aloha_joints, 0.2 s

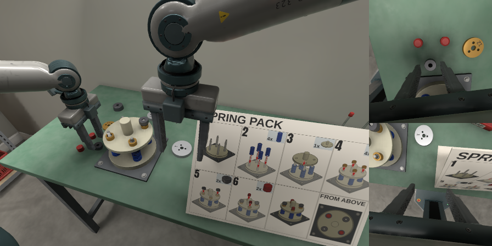R joints 127 1 -100 111 -57 70 -79, 386 113 207, 0 0 -100, 0 -100 0, 80. L joints -45 106 36 119 95 -76 133, 464 471 44, 0 0 -100, 100 8 0, 50. Torso joints 642. Base. Head 17 41. Camera 135 28 524, 72 22 -66, 29 -96 0
[-0.779, 1.848, 0.622, 2.075, 1.655, -1.323, 2.327, 0.39, 2.224, 0.014, -1.743, 1.932, -0.990, 1.228, -1.386, 0.63, 0.642, 0.000, 0.000, 0.000, 0.298, 0.721]

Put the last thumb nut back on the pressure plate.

[-0.820, 1.848, 0.623, 2.071, 1.632, -1.293, 2.329, 0.35, 2.223, 0.013, -1.743, 1.932, -0.990, 1.228, -1.386, 0.63, 0.642, 0.000, 0.000, 0.000, 0.297, 0.720]
